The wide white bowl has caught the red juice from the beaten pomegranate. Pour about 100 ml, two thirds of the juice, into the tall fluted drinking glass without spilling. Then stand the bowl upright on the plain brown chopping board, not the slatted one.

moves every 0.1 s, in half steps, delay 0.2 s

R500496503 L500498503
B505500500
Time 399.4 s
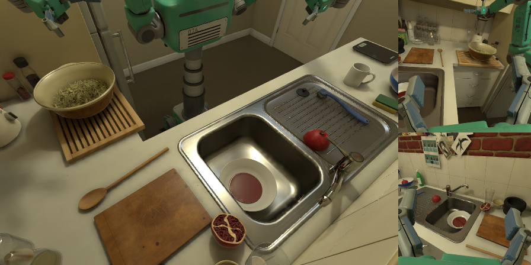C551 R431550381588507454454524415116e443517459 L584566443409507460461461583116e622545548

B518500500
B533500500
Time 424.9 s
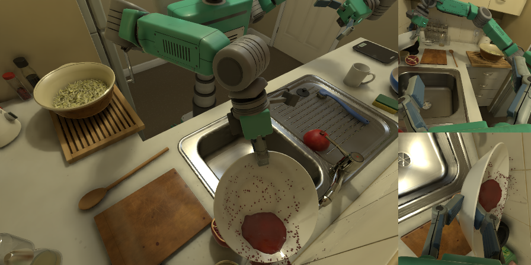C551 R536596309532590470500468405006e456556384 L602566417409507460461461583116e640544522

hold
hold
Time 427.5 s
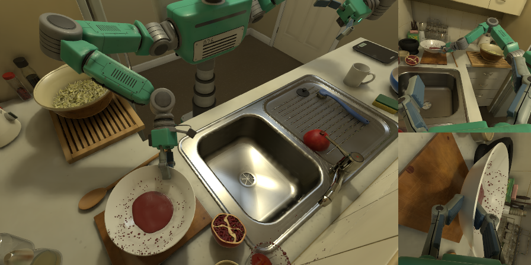C551 R479636318509554416472421446006e403570395 L601566417409507460461461583116e640544522

R501526506
R501516506497500500500
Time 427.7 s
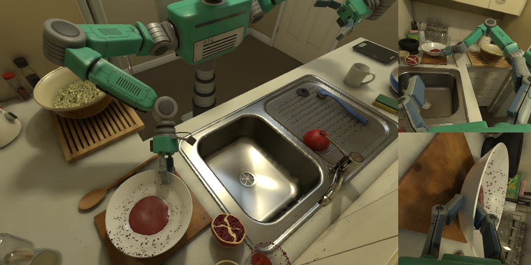C551 R478641317506554416470421447006e405573392 L602566417409507460461461583116e640545522

R499506504
R500500503
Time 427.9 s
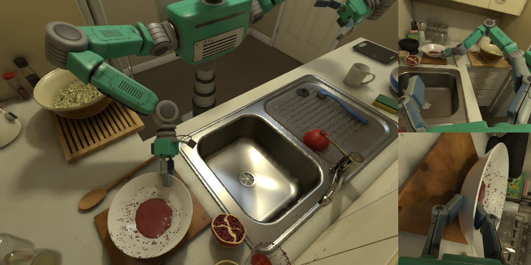C551 R478645317506554416471421447006e406574391 L602566417409507460461461583116e640545522

hold
R499494504
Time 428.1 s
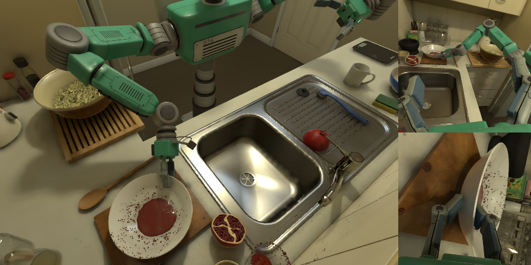C551 R478647317506554416470421447006e406575391 L602566417409507460461461583116e640545522

R499494504496500502500
hold
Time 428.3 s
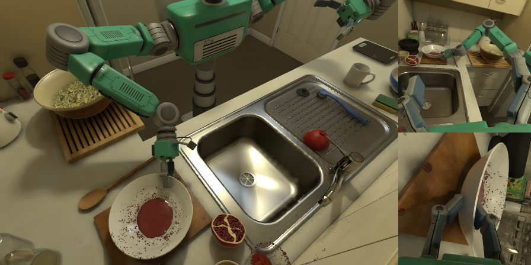C551 R478647317506554416470421447006e407575390 L602566417409507460461461583116e640545522

R500494503499500502524
hold
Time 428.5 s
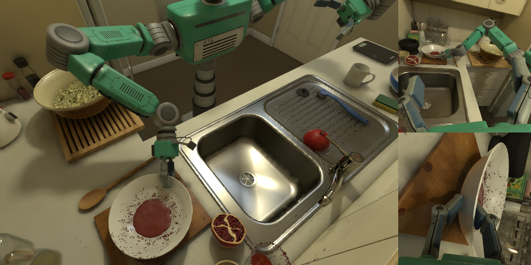C551 R478647317506554416470421447006e407575390 L602566417409507460461461583116e640545522

hold
hold
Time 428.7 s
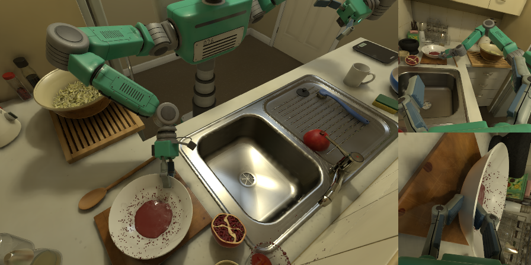C551 R478647317506554416470421446006e407575390 L602566417409507460461461583116e640545522

hold
R499498504
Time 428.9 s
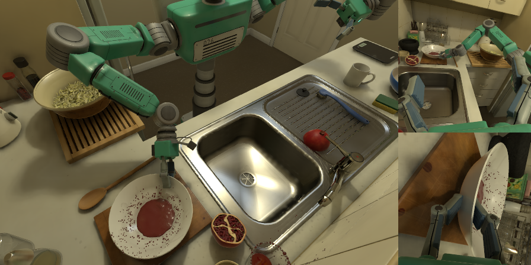C551 R478647317506554416471421447018e407575390 L602566417409507460461461583116e640545522

R499498504500500500510
R500494510
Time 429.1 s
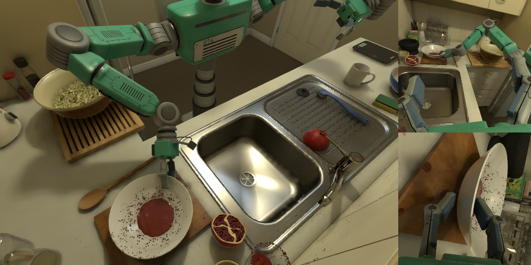C551 R478647317506554416471420447030e407575390 L602566417409507460461461583116e640545522

R499486517
R497472530
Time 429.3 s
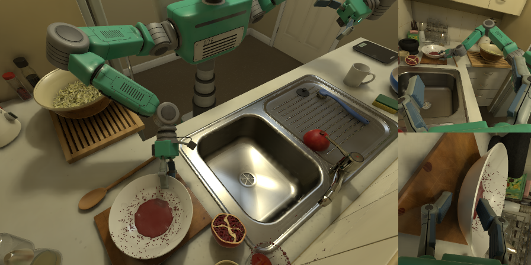C551 R478647318506554416471420447040e407575390 L602566417409507460461461583116e640545522

R497458540
R496446545
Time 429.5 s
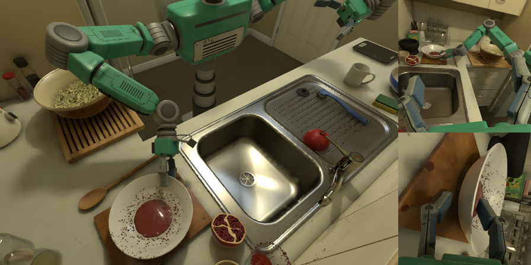C551 R478646320506554416471420447040e406575391 L602566417409507460461461583116e640545522

R497438543
R498428536
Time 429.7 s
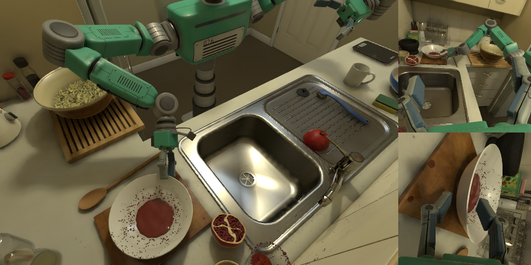C551 R478641324506554416471420447040e403574393 L602566417409507460461461583116e640545522

R498424529
R500424520e485488519
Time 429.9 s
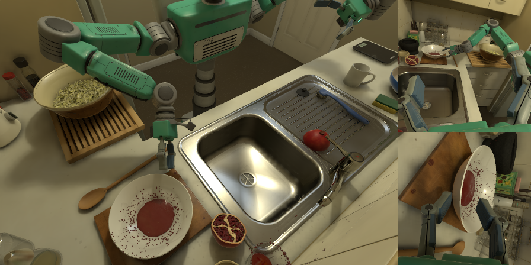C551 R477634328506554416471420447040e400573396 L602566417409507460461461583116e640545522

R497428513e483510512
R498446509e486516505
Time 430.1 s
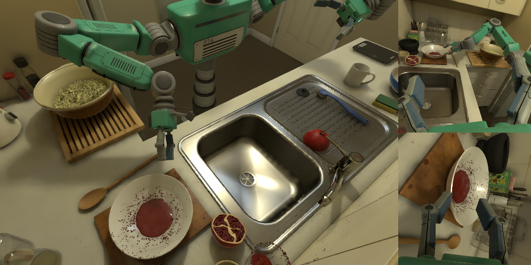C551 R477626331506554416471420447040e398570400 L602566417409507460461461583116e640545522

R498466506e494512501
R500480503e501504498
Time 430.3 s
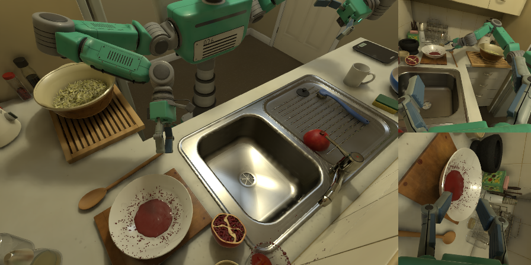C551 R477619332506554416471420447040e395571402 L602566417409507460461461583116e640544522

Re505500496
hold
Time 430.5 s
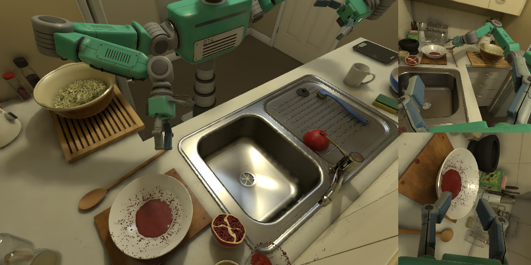C551 R477617332506554416471421447040e394573402 L602566417409507460461461583116e640544522

hold
hold
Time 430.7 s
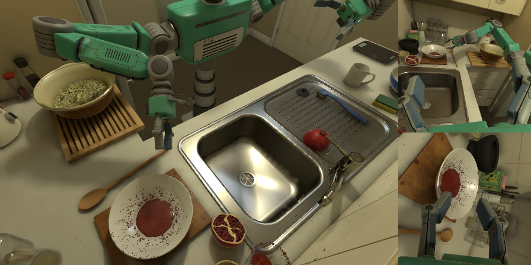C551 R477616332506554416471420447040e394573402 L602566417409507460461461583116e640545522

hold
hold
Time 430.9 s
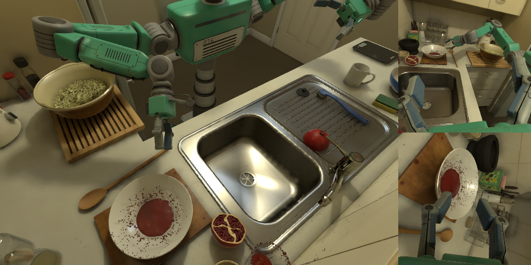C551 R477616332506554416471420447040e394573402 L602566417409507460461461583116e640545522

R499498502
hold
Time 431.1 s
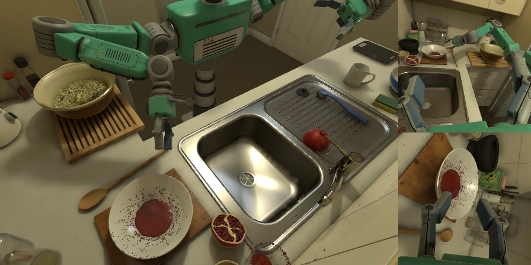C551 R477617332506554416471420447040e394573402 L602566417409507460461461583116e640545522

hold
hold
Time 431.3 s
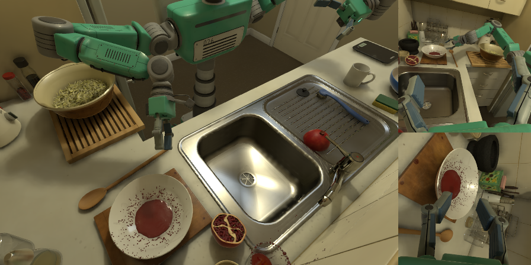C551 R477617332506554416471420447040e394573402 L602566417409507460461461583116e640545522

hold
hold
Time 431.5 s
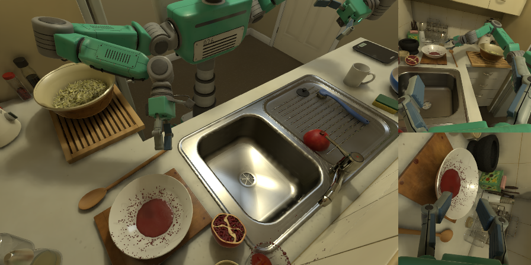C551 R477617332506554416471420447040e394574402 L602566417409507460461461583116e640545522

hold
hold
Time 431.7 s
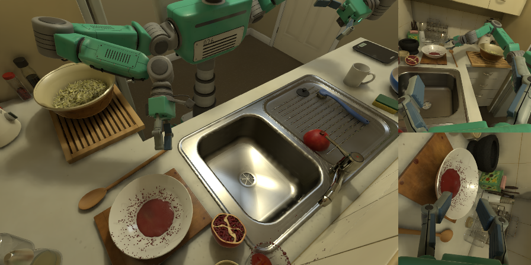C551 R477617332506554416471420447040e394574402 L602566417409507460461461583116e640545522

hold
hold
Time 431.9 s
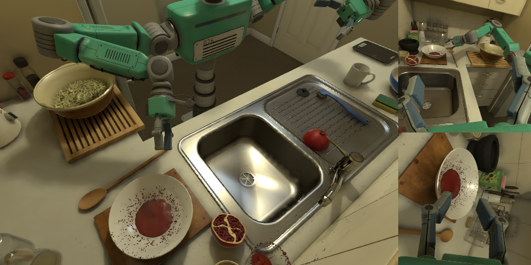C551 R477617332506554416471420447040e394574402 L602566417409507460461461583116e640545522

hold
hold
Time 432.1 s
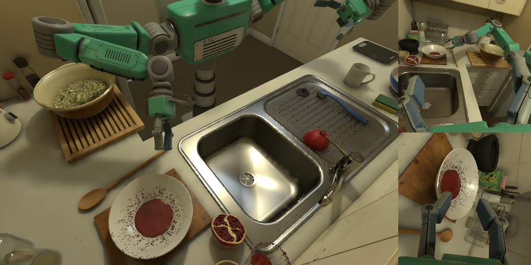C551 R477617332506554416471420447040e394574402 L602566417409507460461461583116e640545522

hold
hold
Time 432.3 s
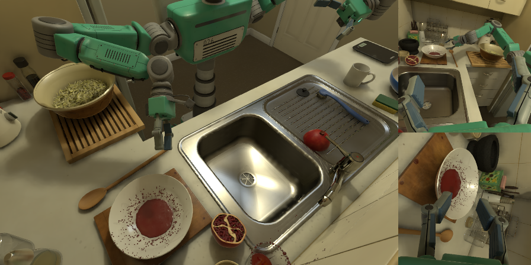C551 R477617332506554416471420447040e394574402 L602566417409507460461461583116e640545522

hold
hold
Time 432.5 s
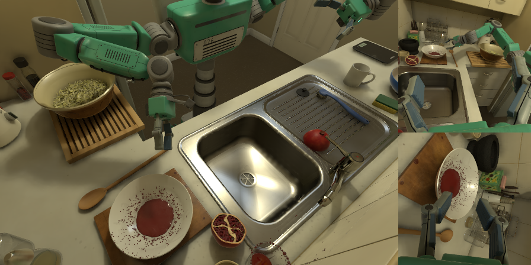C551 R477617332506554416471420447040e394574402 L602566417409507460461461583116e640545522

hold
hold
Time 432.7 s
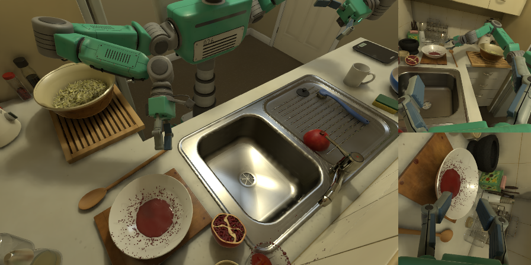C551 R477617332506554416471420447040e394574402 L602566417409507460461461583116e640545522

done
